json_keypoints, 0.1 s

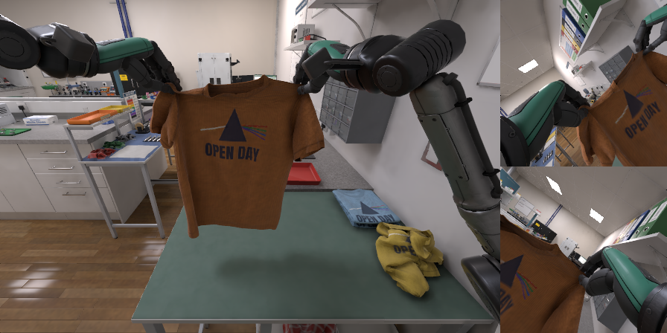R 553 -108 1397, 71 20 -67, 65 18 74, 0, tips 15 47 121, 21 58 126, 4 55 124, -12 51 122, -28 53 109. L 545 164 1397, 57 -35 -74, -63 40 -67, 0, tips 15 -49 121, 21 -59 127, 4 -54 125, -13 -48 122, -27 -50 109. Base. Head 0 26. Camera 103 0 1449, 89 0 -46, 0 -100 0
{"right": {"points": [467.6, -131.8, 1477.2, 546.8, -109.8, 1389.2, 559.7, -106.2, 1404.1], "thumb": [15.1, 46.6, 120.5], "index": [20.6, 58.5, 125.8], "middle": [3.8, 54.8, 124.4], "ring": [-12.4, 50.9, 122.0], "little": [-27.6, 52.8, 109.4]}, "left": {"points": [476.6, 206.0, 1485.9, 538.4, 167.5, 1390.0, 551.0, 159.5, 1403.4], "thumb": [14.8, -49.2, 121.0], "index": [21.4, -58.7, 127.3], "middle": [3.9, -53.9, 125.0], "ring": [-12.7, -48.2, 121.9], "little": [-27.3, -49.9, 108.9]}, "base": [0.0, 0.0, 0.000], "head": [0.000, 0.456]}

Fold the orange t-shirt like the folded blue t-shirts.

{"right": {"points": [510.4, -121.4, 1467.0, 588.9, -100.2, 1378.3, 602.1, -96.7, 1392.9], "thumb": [18.7, 64.8, 111.3], "index": [19.7, 39.6, 117.8], "middle": [4.3, 48.0, 121.2], "little": [-27.6, 53.3, 109.4]}, "left": {"points": [518.5, 215.7, 1474.6, 581.6, 177.4, 1379.4, 594.1, 169.6, 1392.9], "thumb": [19.2, -68.4, 109.8], "index": [19.7, -35.2, 117.8], "middle": [4.7, -46.3, 121.1], "little": [-27.2, -50.8, 108.9]}, "base": [-0.2, 0.0, 0.000], "head": [-0.001, 0.458]}
